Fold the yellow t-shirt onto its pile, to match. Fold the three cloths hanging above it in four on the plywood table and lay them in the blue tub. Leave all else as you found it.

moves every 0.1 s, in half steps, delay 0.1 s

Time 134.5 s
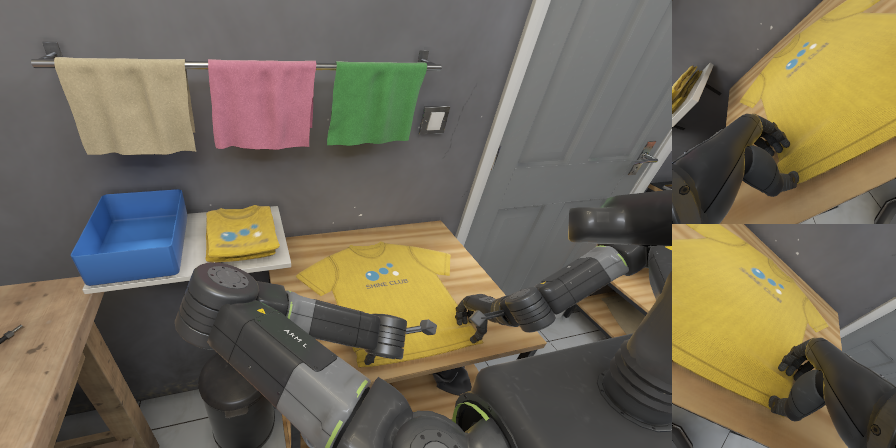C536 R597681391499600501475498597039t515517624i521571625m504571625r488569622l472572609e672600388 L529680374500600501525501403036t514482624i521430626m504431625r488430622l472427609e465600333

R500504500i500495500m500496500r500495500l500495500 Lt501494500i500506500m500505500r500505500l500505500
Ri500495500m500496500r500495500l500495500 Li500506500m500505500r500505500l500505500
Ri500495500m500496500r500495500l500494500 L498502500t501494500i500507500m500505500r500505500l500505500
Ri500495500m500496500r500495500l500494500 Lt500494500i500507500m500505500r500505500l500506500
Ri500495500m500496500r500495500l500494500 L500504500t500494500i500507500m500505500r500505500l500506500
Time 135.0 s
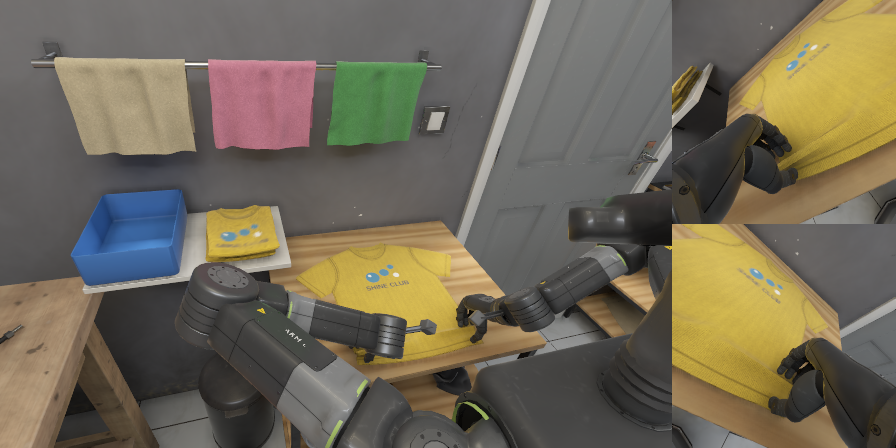C536 R597681392499600502475498597034t515516624i521564625m504565625r488561622l472564609e672600388 L529680374500600501525501403023t515477625i521439626m504439626r488438622l472434610e464600333

Ri500494500m500496501r500494500l501494500 Lt500494500i500508499m500505500r500505500l500506500
Ri500494499m500496500r500494500l501494500 Lt500493500i500508499m500505500r500505500l500506500
Ri500494499m500495500r500494500l500494500 Lt500493500i500507499m500505500r500505500l500506500
Ri500494500m500495500r500494500l500494500 Lt500493500i500506499m500505500r500505500l500506500
Rm500495500r500494500l500495500 Lt501492500m500506500r500506500l501506500
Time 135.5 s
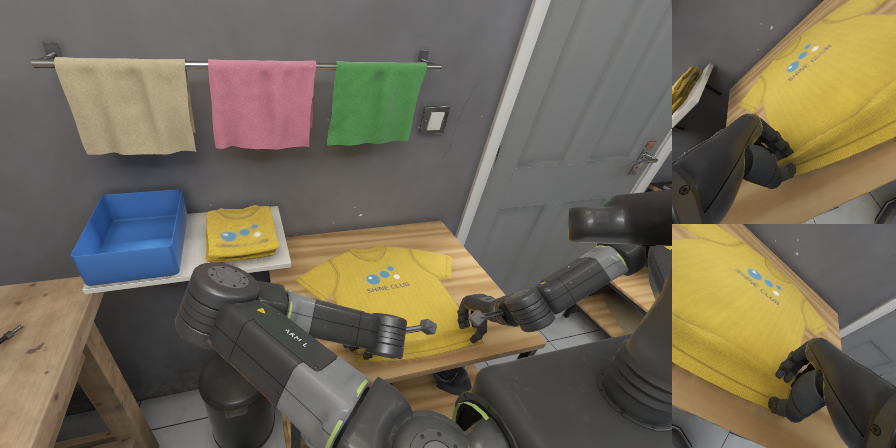C536 R597681392499600502475498597026t515516624i521556625m504558625r488552622l472553610e672600388 L529680374500600501525501403006t514469625i521449626m504447626r488447622l472444610e465600334

Ri500495500m500495500 Lt501497499m500506500r500505500l501506500
Ri500494499m500495500 Lt501486496i499507497m500503498
Ri500494499m500495500 Lt503474491i498513494m500506496
Rm500495500 Lt504464485i497518492m501508495
Rt500510500i500499500m500499500
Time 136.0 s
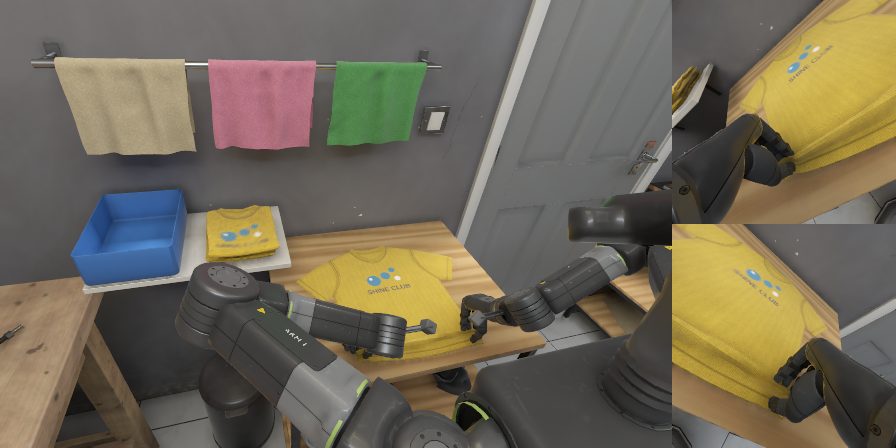C536 R596681392499600502475498597019t515516624i521549625m504551625r488547622l472549610e672600388 L529680374500600501525501403001t515467625i521450625m504451625r488452622l473451610e465600334

Rt501522497i499493497m500497498
Rt503533492i498487494m501494496
Rt503534489i498485492m501491495
Rt503529490i498488494m501492497
Ri497489494 Lm499509495
